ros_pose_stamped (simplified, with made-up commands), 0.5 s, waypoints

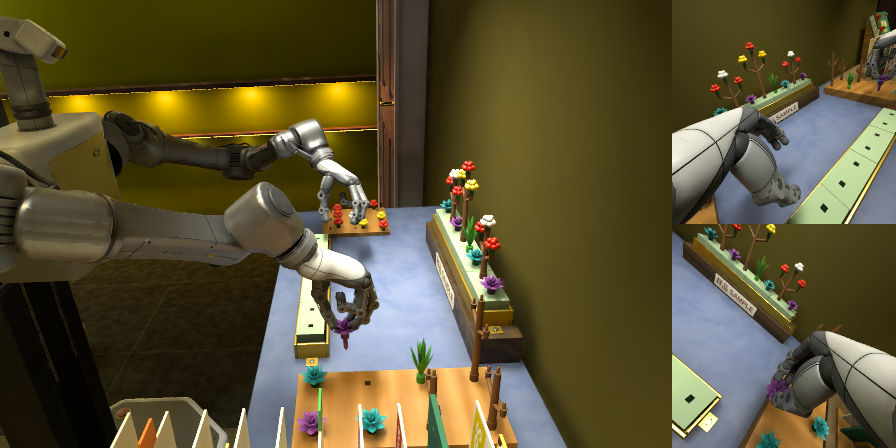R 633 -278 118, 1 0 -100, 99 13 1, 16, tips 16 33 135, 26 63 136, 7 67 135, -11 45 65. L 630 140 112, -9 -41 -91, -92 39 -9, 62, tips 12 -12 134, 25 -89 136, 7 -90 135, -11 -44 71. Base. Camera 640 -918 586, -2 91 -42, 100 0 -5
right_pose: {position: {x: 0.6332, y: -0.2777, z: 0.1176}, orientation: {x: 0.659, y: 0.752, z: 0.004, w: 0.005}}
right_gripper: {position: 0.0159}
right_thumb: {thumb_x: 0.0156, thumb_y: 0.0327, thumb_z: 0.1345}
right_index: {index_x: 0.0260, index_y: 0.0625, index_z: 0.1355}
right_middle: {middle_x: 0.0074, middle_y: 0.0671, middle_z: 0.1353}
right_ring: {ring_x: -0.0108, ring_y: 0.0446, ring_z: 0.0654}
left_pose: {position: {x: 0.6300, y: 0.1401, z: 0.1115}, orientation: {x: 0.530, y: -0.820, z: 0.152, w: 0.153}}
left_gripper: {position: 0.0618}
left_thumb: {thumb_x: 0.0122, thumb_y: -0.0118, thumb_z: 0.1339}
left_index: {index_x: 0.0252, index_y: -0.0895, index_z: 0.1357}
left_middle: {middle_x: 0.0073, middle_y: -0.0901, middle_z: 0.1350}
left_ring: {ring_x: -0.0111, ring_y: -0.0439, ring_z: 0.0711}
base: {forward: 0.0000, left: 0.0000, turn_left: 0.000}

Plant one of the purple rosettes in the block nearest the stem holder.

right_pose: {position: {x: 0.5749, y: -0.1924, z: 0.1218}, orientation: {x: 0.659, y: 0.752, z: 0.002, w: 0.003}}
right_gripper: {position: 0.0010}
right_thumb: {thumb_x: 0.0166, thumb_y: 0.0396, thumb_z: 0.1327}
right_index: {index_x: 0.0257, index_y: 0.0599, index_z: 0.1347}
right_middle: {middle_x: 0.0064, middle_y: 0.0630, middle_z: 0.1343}
right_ring: {ring_x: -0.0108, ring_y: 0.0455, ring_z: 0.0639}
left_pose: {position: {x: 0.6302, y: 0.1401, z: 0.1117}, orientation: {x: 0.530, y: -0.820, z: 0.153, w: 0.153}}
left_gripper: {position: 0.0628}
left_thumb: {thumb_x: 0.0126, thumb_y: -0.0119, thumb_z: 0.1339}
left_index: {index_x: 0.0262, index_y: -0.0897, index_z: 0.1357}
left_middle: {middle_x: 0.0072, middle_y: -0.0899, middle_z: 0.1360}
left_ring: {ring_x: -0.0112, ring_y: -0.0441, ring_z: 0.0708}
base: {forward: -0.0007, left: 0.0001, turn_left: 0.000}
